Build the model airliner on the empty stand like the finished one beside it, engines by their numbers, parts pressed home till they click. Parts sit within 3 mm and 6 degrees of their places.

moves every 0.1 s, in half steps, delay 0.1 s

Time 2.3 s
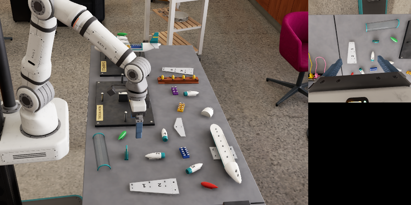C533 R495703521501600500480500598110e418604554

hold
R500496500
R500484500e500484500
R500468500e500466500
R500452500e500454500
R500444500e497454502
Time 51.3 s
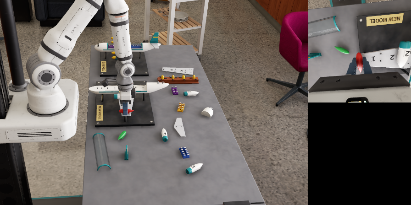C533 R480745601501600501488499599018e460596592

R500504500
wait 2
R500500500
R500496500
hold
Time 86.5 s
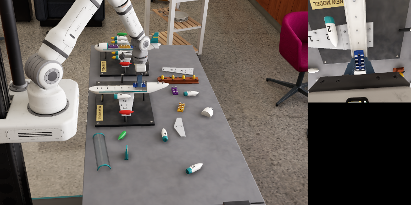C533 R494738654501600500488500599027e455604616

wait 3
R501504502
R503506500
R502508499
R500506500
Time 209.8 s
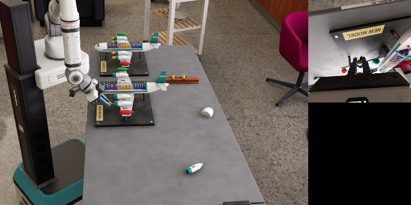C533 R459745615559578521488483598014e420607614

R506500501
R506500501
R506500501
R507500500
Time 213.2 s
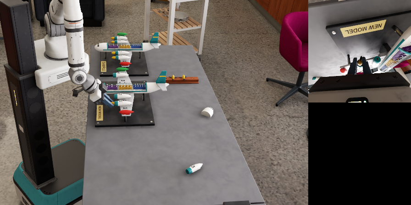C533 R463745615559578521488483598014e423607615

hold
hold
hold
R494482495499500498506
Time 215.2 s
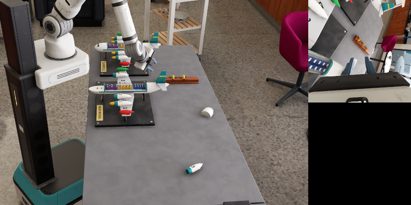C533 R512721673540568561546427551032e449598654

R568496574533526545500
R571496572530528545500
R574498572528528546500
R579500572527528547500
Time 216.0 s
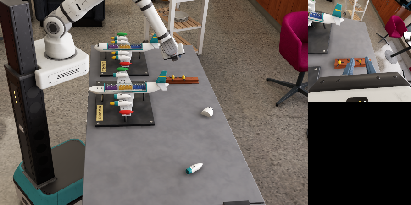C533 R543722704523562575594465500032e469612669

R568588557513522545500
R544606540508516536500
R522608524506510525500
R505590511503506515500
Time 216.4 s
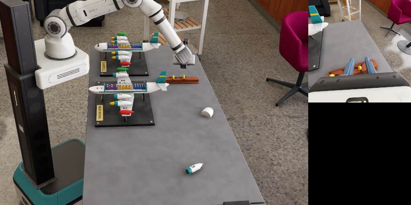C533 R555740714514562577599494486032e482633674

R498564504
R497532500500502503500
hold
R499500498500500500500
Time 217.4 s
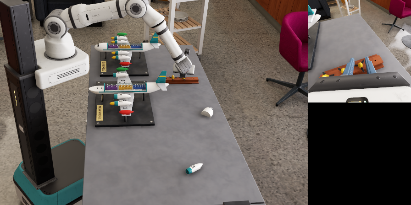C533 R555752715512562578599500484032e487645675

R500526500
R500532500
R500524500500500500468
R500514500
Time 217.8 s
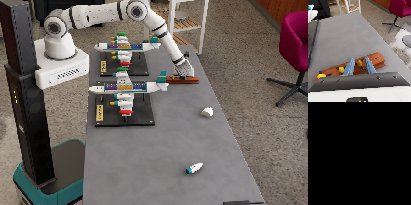C533 R555757715512562578599500484032e488648675

hold
hold
R500500500
hold
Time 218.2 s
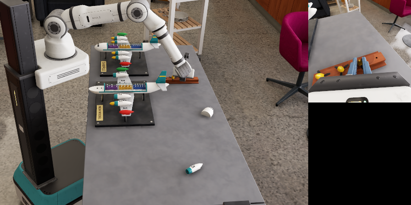C533 R555758715512562578599500484015e488650675

hold
hold
R500476500499500498500
R502450499499500496500
R503414498499498491500
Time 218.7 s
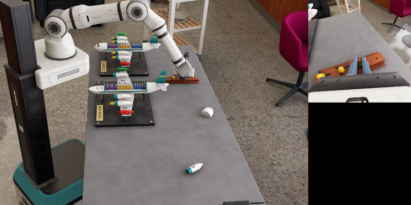C533 R555755715513562577599499484014e488648675

R500394493498496487500
R495376486498494480500
R482370478496492471500
R464370467492486461500
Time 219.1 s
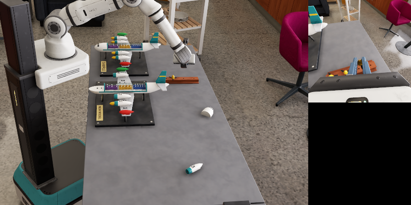C533 R554733713518561577598487487014e482632674

R447380457487482455500
R434400449483476448500
R426420442479474444500
R426440438476472443500
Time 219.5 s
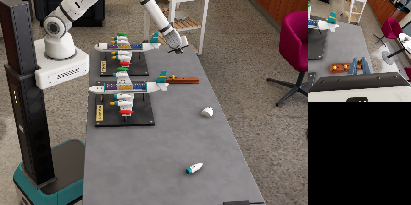C533 R543710704529561574589455503014e466608671

R427456436475474444500
R430472437470474445500
R432480436467474447500
R433486435465474448500
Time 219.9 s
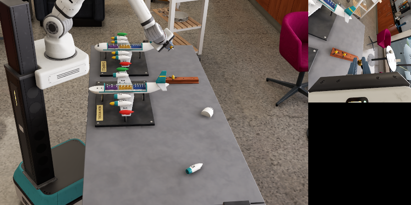C533 R529702691540561568562427529014e450595667

R435492433462476451500
R437498429462478454500
R436500428459478456500
R434502422455480458500
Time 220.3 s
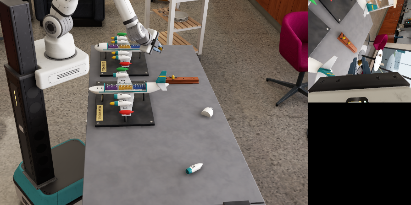C533 R515700677551562560529422556014e438588664

R434506419452480461500
R432510416451482466500
R429516411451484469500
R425520406450486475500
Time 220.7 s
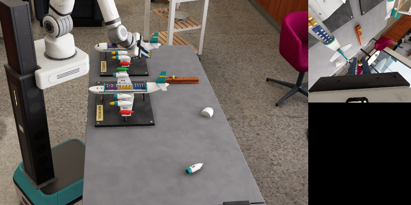C533 R501702660561565546501441581014e427584660

R417528402448488479500
R412538401451490486500
R408548403456492490500
R412562405463496497500
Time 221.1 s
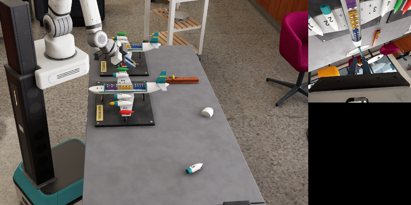C533 R484708641567568528488473595014e419583654

R415576413472498503500
R418594438486500508500
R421606466499500513500
R434608501510502515500
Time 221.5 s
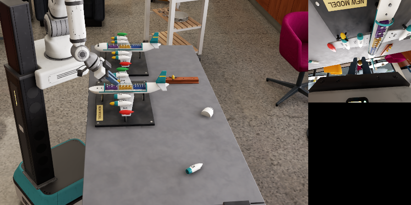C533 R467724626566573518486488598014e417589637

R449600525518500514500
R468580531517500510500
R484556522513500508500
R494530512
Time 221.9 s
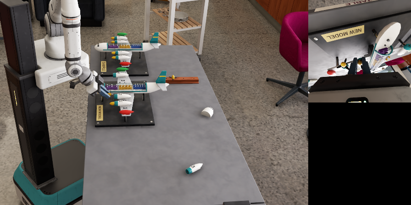C533 R457743629560576526488476596014e421604618

hold
hold
hold
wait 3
R504500499
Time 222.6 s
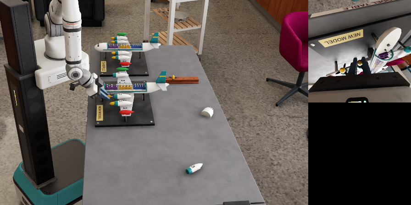C533 R457745630559576527488475596014e422607615

R507502500
R508502501
R506500501
R506498501
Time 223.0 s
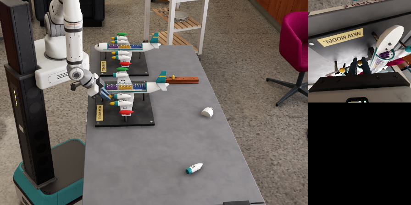C533 R458745630559576527488475596014e423608615

R506498501
R506500501
R506500501
R508500501
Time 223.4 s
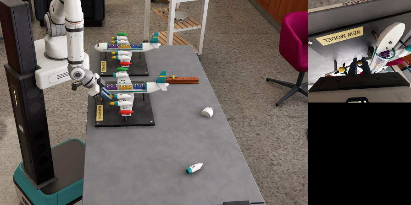C533 R459745630559576527488475596014e424607615

R511500502
R510500500
R507500500
hold
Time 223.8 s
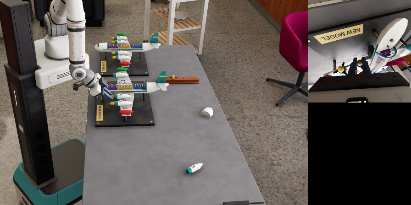C533 R461745631559576527488475596014e425607616

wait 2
R507502500
R511504502
R514506502
R517506503
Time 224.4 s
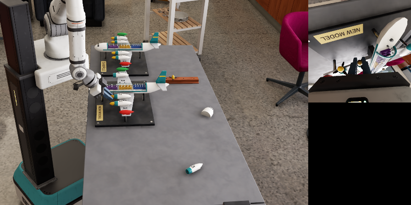C533 R461745631558576527489475596014e426607616

hold
hold
R511504502
R507502500
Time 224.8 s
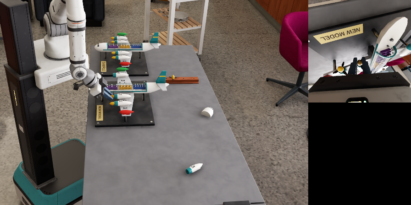C533 R461745631558577527489475596014e426607617

hold
hold
R502500499
R499500498
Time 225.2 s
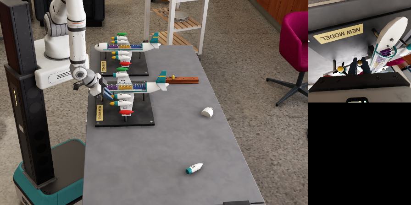C533 R461745631558577527489474596014e426607617

hold
hold
hold
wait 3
R502500499500500500513
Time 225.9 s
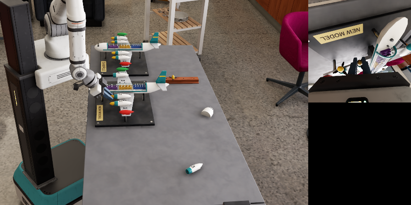C533 R461745631559576527488475596014e426607616

hold
hold
hold
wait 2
R493480493497500500540
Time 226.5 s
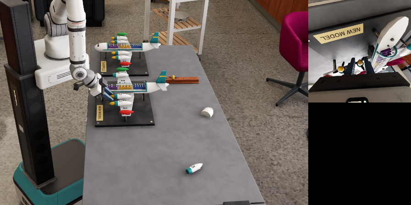C533 R461745630558576527488475596027e426607616

R488458484493500497540
R498428470484500492540
R515406460476498488538
R532386455470496485500
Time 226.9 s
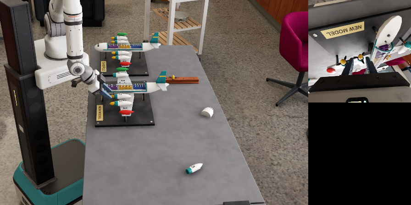C533 R460737627560576523488480597041e421600622

R539376455466494483500
R542370462464494481500
R545368470466490480500
R550368481468486479500
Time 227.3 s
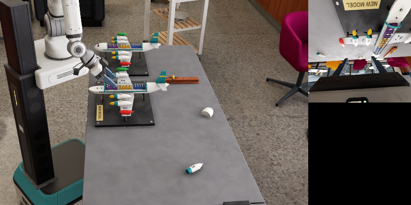C533 R467713618568572508484504599070e411584644

R558368488469484481500
R564372501472480481500
R572378515473476483500
R577384528477472485500
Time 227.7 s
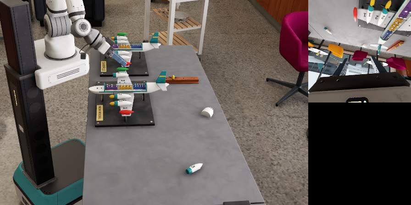C533 R478686616577564501475528593070e402576665

R581390540481470487500
R584402555484466492500
R587412566488462497500
R590424573490458503500
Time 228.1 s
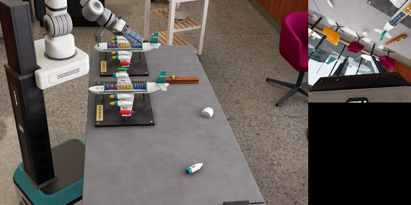C533 R495663624581558509460544580070e398575675

R595436577490456510500
R600454578488458518500
R609472569485460528500
R615494548478468535500
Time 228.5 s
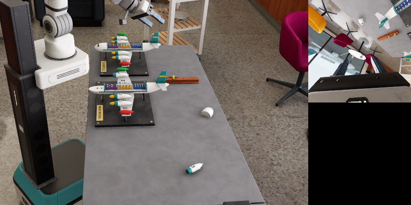C533 R514650640572564527435546561070e403575674

R624514525474476539500
R625534499469490539500
R620550483467500536500
R609570471468506531500
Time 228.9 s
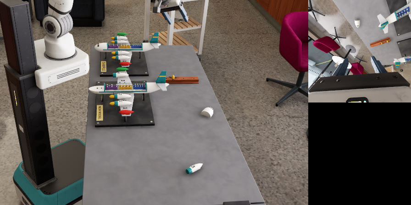C533 R538652646547585525415534541070e427582667

R595590468471508525500
R572610473478510524500
R549624482483510524500
R520634490489506525500
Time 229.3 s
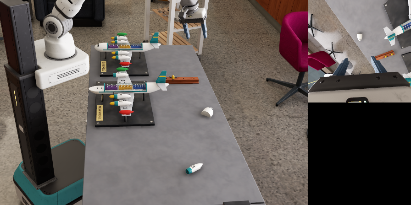C533 R558669641528596505411524539070e453597664

R499636496493504525500
R481628501497502524500
R472616505501502522500
R472592505503500518500
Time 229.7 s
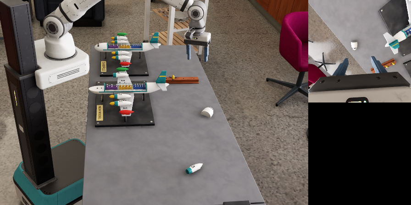C533 R559696640511599499409510541070e467611663

R476568505502500513500
R485536503501500509500
hold
hold
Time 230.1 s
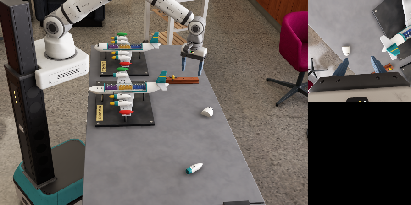C533 R555711641500600500409500541070e471617662

hold
B503500498
B512500492
B523500484
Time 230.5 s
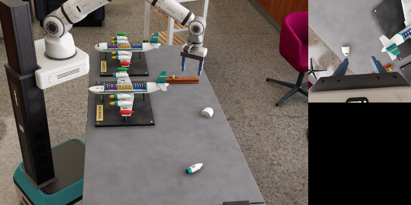C533 R555711642500600500409500541070e471617663

R502502503 B531499475
B532499469
R498500497 B527499470
B516498479
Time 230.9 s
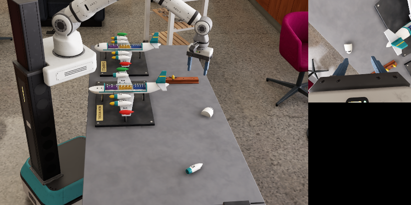C533 R562711643500600500411500545070e479617667

hold
R498498501
hold
hold
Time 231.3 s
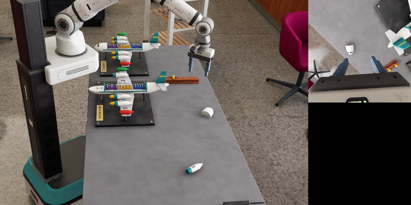C533 R563711641500600500412500547070e481617667

hold
hold
R502494499500514500500 B500500500
R506490498500530500500
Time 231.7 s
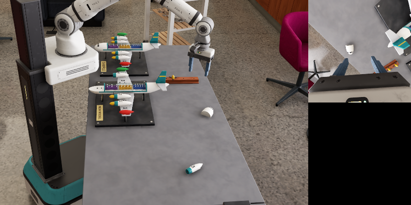C533 R563711641500600500412500547070e481617667

R512490496500550500500
R513492493500564500500
R514494492500578500500
R515496494500586500500
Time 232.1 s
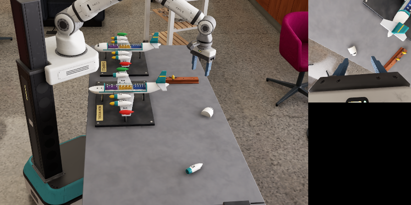C533 R565709640500600500436500576070e482618667

R517496493500588500500
R515498494500588500500
R515498494500590500500
R515498494500590500500
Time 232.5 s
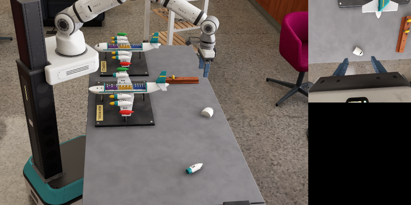C533 R569709639501600500492500600070e484621666

R514500492500590500500
R514502492500590500500
R514502492499590498500
R514504495500588500500
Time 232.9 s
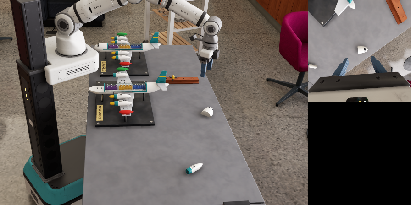C533 R572709637501600500553499585070e486625665

R514510495500588500500
R514516492500590500500
R514526492500590500500
R514536492500590500500
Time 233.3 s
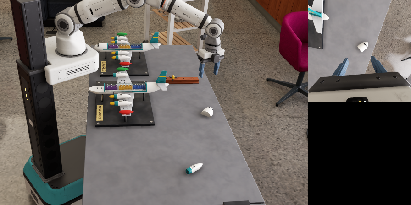C533 R575711636501600500593499537070e488629665

R517556493500588500500
R517576493500586500500
R514604492500576500500
R513624493499560498500
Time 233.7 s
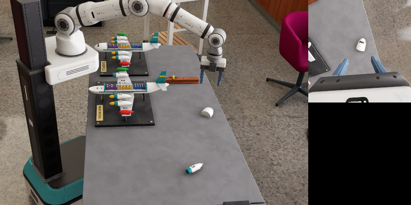C533 R578724635500600500597500477070e492638663

R508628497500540500500
R506616498500524500500
R502592499
R500568500499504498500
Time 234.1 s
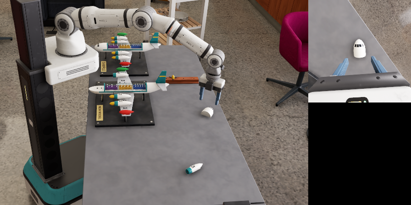C533 R579749634500600500588500453070e497655661

R500536500
hold
hold
hold
hold
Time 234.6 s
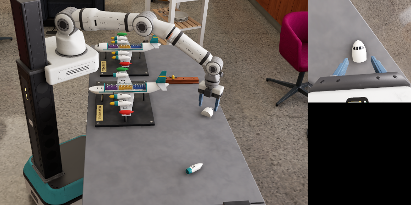C533 R579755634501600499588499452070e497661661

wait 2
R500518500
R498538501
R497546500
R500536500500500500460
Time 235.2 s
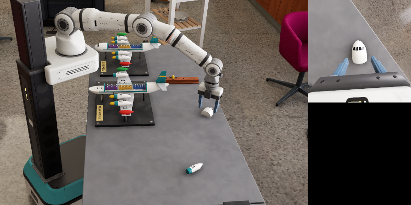C533 R579759634501600500588499452070e498663661

R500520500500500500460
R500508500500500500460
R500500500499500498460
R500498500499500498460
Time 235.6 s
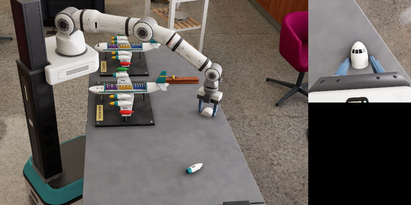C533 R579764634500600500588499452058e498668661

R500498500500500500490
R500500500500500500490
R500500500500500500490
hold
